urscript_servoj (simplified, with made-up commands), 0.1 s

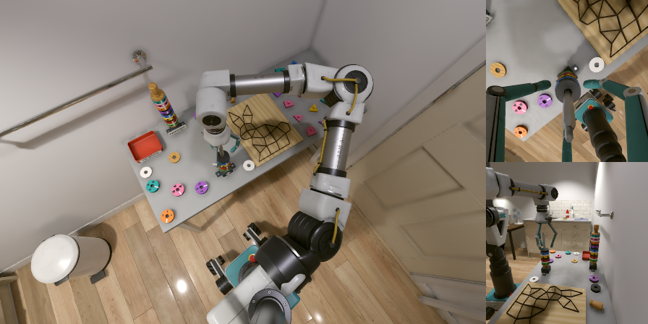R joints 132 55 -112 112 -71 88 44, 467 -196 941, 0 0 -100, -98 -18 0, 66, tips 0 -39 199, 34 20 199, -34 20 199. Torso joints 226. Camera 161 -44 1722, 27 -23 -93, -64 -77 0
servoj([2.3057, 0.9552, -1.9600, 1.9620, -1.2441, 1.5384, 0.7599])
rq_move(159)
set_thumb([0.000, -0.039, 0.199])
set_index([0.034, 0.020, 0.199])
set_middle([-0.034, 0.020, 0.199])
set_torso([0.226])

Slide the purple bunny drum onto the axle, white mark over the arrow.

servoj([2.4050, 0.9296, -1.9231, 1.8933, -1.1445, 1.6439, 0.7220])
rq_move(158)
set_index([0.034, 0.021, 0.199])
set_torso([0.225])
